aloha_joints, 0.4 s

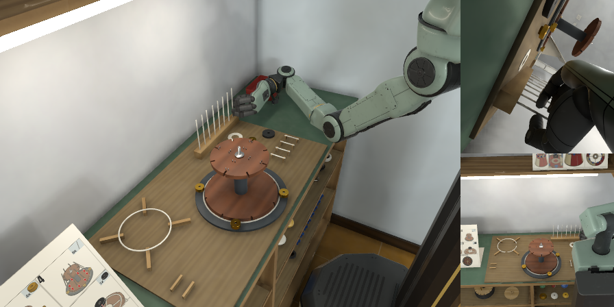R joints 33 34 68 84 -102 -163, 711 -112 79, 85 50 -18, -50 86 0, 5, tips 22 39 128, 24 74 131, 8 53 90, -14 48 80. Torso joints 558. Base. Camera 105 840 779, 42 -65 -63, -86 -51 -5
[0.582, 0.591, 1.188, 1.469, -1.787, -2.846, 0.05, 0.022, 0.039, 0.128, 0.024, 0.074, 0.131, 0.008, 0.053, 0.090, -0.014, 0.048, 0.080, 0.558, 0.000, 0.000, 0.000]

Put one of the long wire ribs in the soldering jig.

[0.582, 0.591, 1.184, 1.468, -1.787, -2.850, 0.00, 0.022, 0.044, 0.128, 0.024, 0.069, 0.131, 0.008, 0.053, 0.090, -0.014, 0.048, 0.080, 0.559, 0.000, 0.000, 0.000]
